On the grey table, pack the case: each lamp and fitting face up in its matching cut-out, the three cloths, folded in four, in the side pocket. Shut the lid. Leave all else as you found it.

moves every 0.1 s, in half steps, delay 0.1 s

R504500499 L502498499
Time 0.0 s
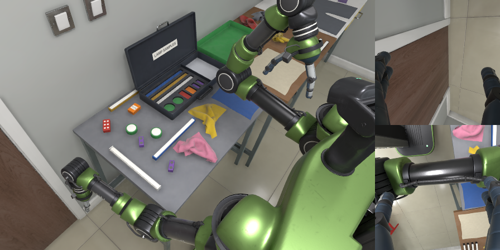C550 R581616400500600500432500574126t500425646i512574647m488574647e549641433 L391762366457588522558545432126t500575645i512426647m488426647e479719324

R504496499 L502494499
R502490499e500494500 L502488499e499488502
R502478499e500482500 L502476499e499476502
R502466499e500472500 L502464499e498462501
R504456499e500460500 L502454499e498452501
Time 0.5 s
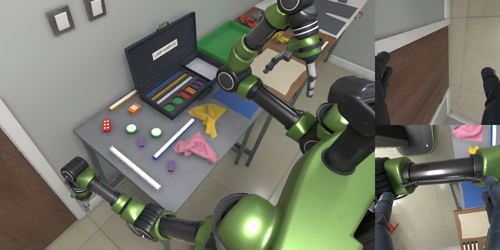C550 R581614400500600500432500574126t500425646i512574647m488574647e549638433 L391759366457588522558545432126t500575645i512426647m488426647e479716324

R504446499e500450500 L502444499e497446503
R504436499e502440499 L502434499e497444503
R504438499e500444500 L502436499e497444503
R504440499e500446500 L502438499e497444503
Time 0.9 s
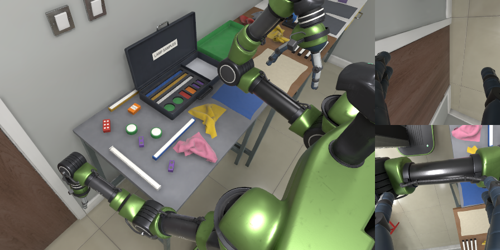C550 R581604400500600500432500574126t500425646i512574647m488574647e549628433 L391749367457588522558545432126t500575645i512426647m488426647e479707324

R502448499e500452500 L502448499e498446501
R502450499e500454500 L502448499e498446501
R502448499e500452500 L501448498e498446501
R504450499e500452500 L501448498e498446501
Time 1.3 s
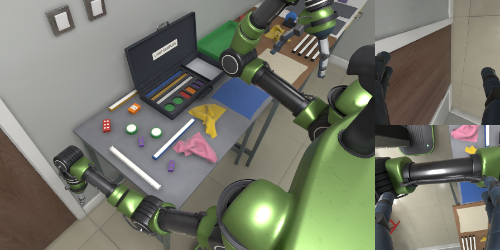C550 R581595400500600500432500574126t500425646i512574647m488574647e549619433 L391740367457588522558545432126t500575645i512426647m488426647e479698324

R504448499e500452500 L502446499e498446501
R504450499e500454500 L502448499e499446502
R504446499e500452500 L502446499e499446502
R504448499e500454500 L502448499e499446502
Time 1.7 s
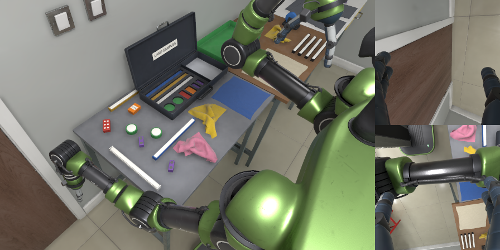C550 R581586400500600500432500574126t500425646i512574647m488574647e549610433 L391731366457588522558545432126t500575645i512426647m488426647e479689324

R504448499e500452500 L502446499e499446502
R504452499e500456500 L502448499e499446502
R504450499e500456500 L502448499e499446502
R502450499e500454500 L504448499e499446502
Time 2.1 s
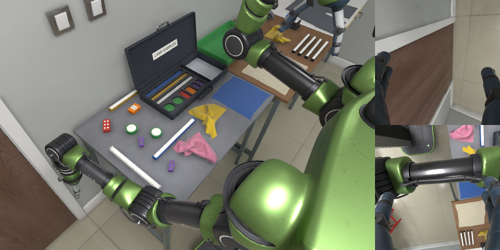C550 R581577400500600500432500574126t500425646i512574647m488574647e549601433 L391722366457588522558545432126t500575645i512426647m488426647e479680324

R502448499e500452500 L504446499e499446502
R502448499e500452500 L504446499e499446502
R503448497e500452500 L502446499e497446503
R504448499e500452500 L502448499e497446503
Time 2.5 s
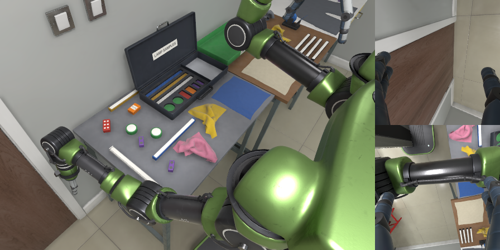C550 R581568400500600500432500574126t500425646i512574647m488574647e549592433 L391713366457588522558545432126t500575645i512426647m488426647e479671324

R504450499e500454500 L502448499e497446503
R504454499e501458502 L502452499e498446501
R504462499e499466502 L502460499e500448500
R504474499 L502472499e498462501
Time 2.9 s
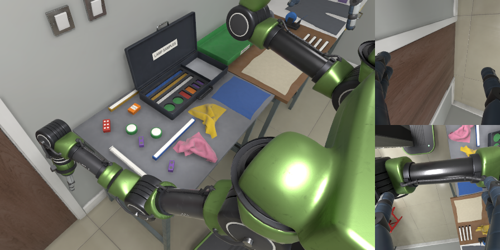C550 R581560400500600500432500574126t500425646i512574647m488574647e549584433 L391705367457588522558545432126t500575645i512426647m488426647e479662324

Le498478501
hold
hold
hold
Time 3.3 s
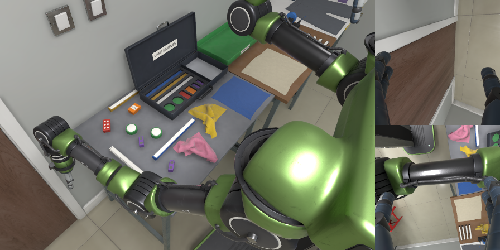C550 R581558400500600500432500574126t500425646i512574647m488574647e549583433 L391703366458588522558545432126t500575645i512426647m488426647e479660324

hold
hold
L506498500500502500500
L515502502500510500500
L531508506499520502500
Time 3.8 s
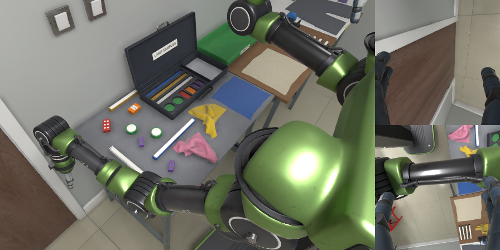C550 R581558400500600500432500574126t500425646i512574647m488574647e549582433 L392703367458588523557545431126t500575645i512426647m488426647e480660324

L549514511497532503500
L570520511495544504500
L588522510492556502500
L607526504490566503500
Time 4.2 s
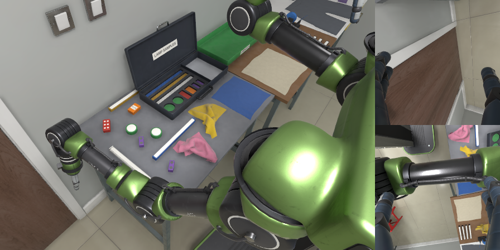C550 R581558400500600500432500574126t500425646i512574647m488574647e549582433 L402706369463588530538544418126t500575645i512426647m488426647e488668322

L626524495486572502500
L641522482482578501500
L651516466477582500500
L656510450475584501500
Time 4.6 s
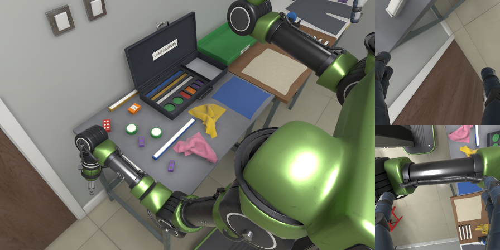C550 R581558400500600500432500574126t500425646i512574647m488574647e549582433 L425710367477591535496535406126t500575645i512426647m488426647e506678314

L660502434473584500500
L656492421468582499500
L647482411466578497500
L635474404466572497500
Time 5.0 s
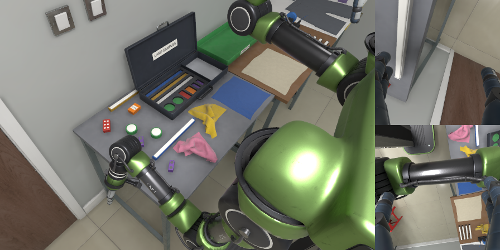C550 R582558400500600500432500574126t500425646i512574647m488574647e549583433 L452710354492596526451519415126t500575645i512426647m488426647e526684301

L619470401466564497500
L601466404468556499500
R501498498 L583466413472548498500
L566468427477538499500
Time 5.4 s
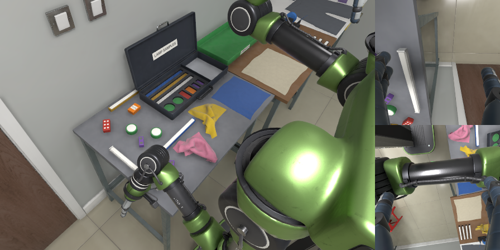C550 R581558400500600500432500574126t500425646i512574647m488574647e549583433 L471704337499600509424505435126t500575645i512426647m488426647e540685288

L548474444480528497500
L531482464487518500500
hold
L506496492
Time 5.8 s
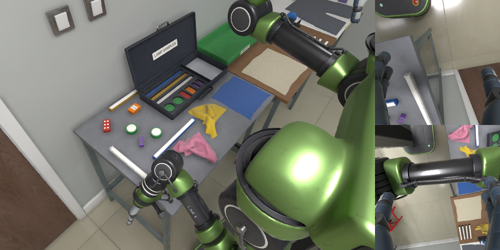C550 R581558400500600500432500574126t500425646i512574647m488574647e549583433 L477701329500600500416500446126t500575645i512426647m488426647e545684282

hold
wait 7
L503498497
R504502499498500499500
R504504499496498495500
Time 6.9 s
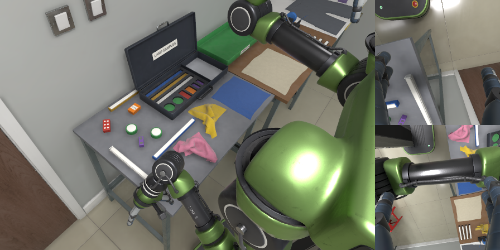C550 R581558400500600500432500574126t500425646i512574647m488574647e549583433 L478701329500600500416500446126t500575645i512426647m488426647e545684282

R506506498494498493500
R506506498493498492500
R508508498491498490500
R508510500488496487500
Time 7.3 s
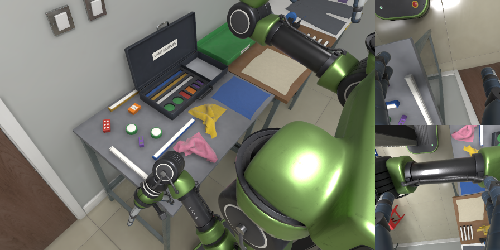C550 R582559400504600496432506573126t500425646i512574647m488574647e549586434 L478701329500600500416500446126t500575645i512426647m488426647e545684282

R510510499487496485500
R511510501484494482500
R513512500484494480500
R513512500481494478500
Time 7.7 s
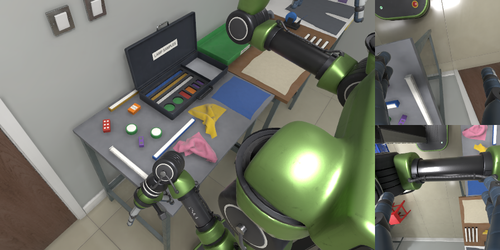C550 R584561400514598488431518570126t500425646i512574647m488574647e549593434 L478701329500600500416500446126t500575645i512426647m488426647e545684282

R513512502478494475500
R513512502478494473500
R514512504475492472500
R516510506475492470500
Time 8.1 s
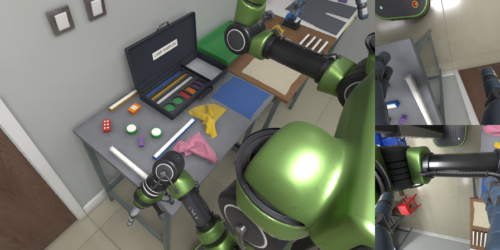C550 R586563401529593476433537564126t500425646i512574647m488574647e550604433 L478701329500600500416500446126t500575645i512426647m488426647e545684282

R515508508472490469500
R515508510469490465500
R514506513468490463500
R515504516466490462500
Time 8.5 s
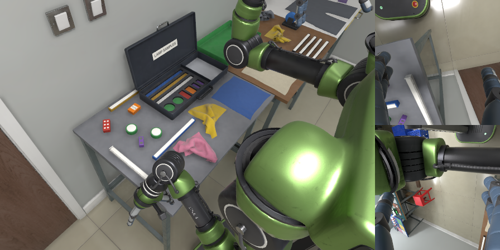C550 R589564402547580463439560551126t500425646i512574647m488574647e552618431 L478701329500600500416500446126t500575645i512426647m488426647e545684282

R512502519465490460500
R511502524463488459500
R508502527462488457500
R505504532460486455500
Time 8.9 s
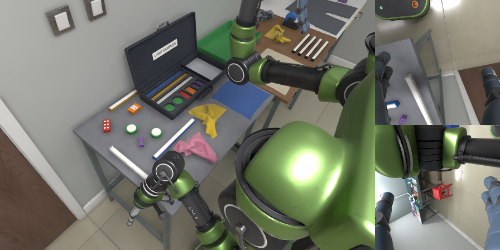C550 R591564406567557452453582532126t500425646i512574647m488574647e556633427 L478701329500600500416500446126t500575645i512426647m488426647e545684282

R501504537459486454500
R496506543457486454500
R493508548457486452500
R489512553454484451500
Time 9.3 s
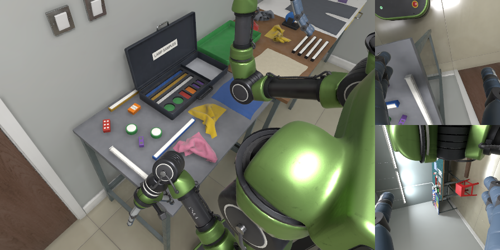C550 R591564413582524448476597507126t500425646i512574647m488574647e564650420 L478701329500600500416500446126t500575645i512426647m488426647e545684282

R484516559452484449500
R479522562451482448500
R473532566451482448500
R468542570449482448500
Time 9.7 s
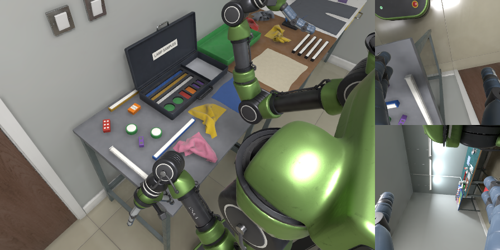C550 R588566423588483455507597477126t500425646i512574647m488574647e576666408 L478701329500600500416500446126t500575645i512426647m488426647e545684282

R464552571449480446500
R461564572447480447500
R459578573447478447500
R456592571445478447500
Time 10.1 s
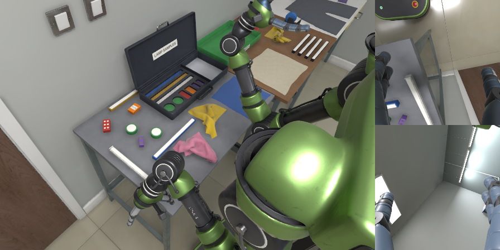C550 R581575437580445476540578452126t500425646i512574647m488574647e591678393 L478701329500600500416500446126t500575645i512426647m488426647e545684282

R457606567445476447500
R457620560443476446500
R461636553441476448500
R465650544441474448500
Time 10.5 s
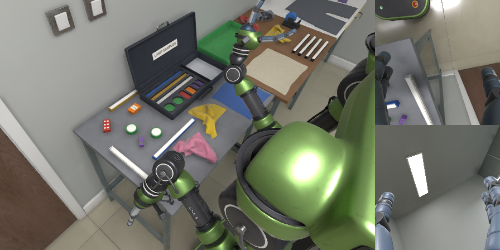C550 R573593450558419510567541439126t500425646i512574647m488574647e608685376 L478701329500600500416500446126t500575645i512426647m488426647e545684282

R470664532439474449500
R476676519439474449500
R484686503438472451500
R494694485438472453500
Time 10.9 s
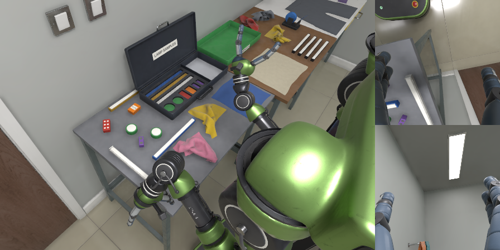C550 R566622456528416547583496444126t500425646i512574647m488574647e627684357 L478701329500600500416500446126t500575645i512426647m488426647e545684282

R499698467437470454500
R499700446435466448500
R484690423437458441500
R463664409447452434500
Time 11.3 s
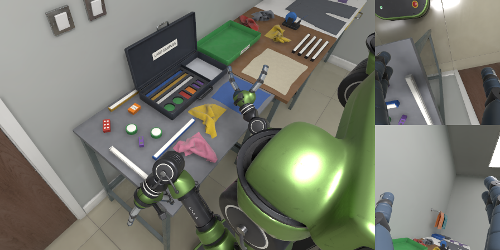C550 R564657451494438578583454470126t500425646i512574647m488574647e645676338 L478701329500600500416500446126t500575645i512426647m488426647e545684282

R442626409461448432500 L500500500
R431594420473450431500
R433572434482454430500
R446562449489462426500
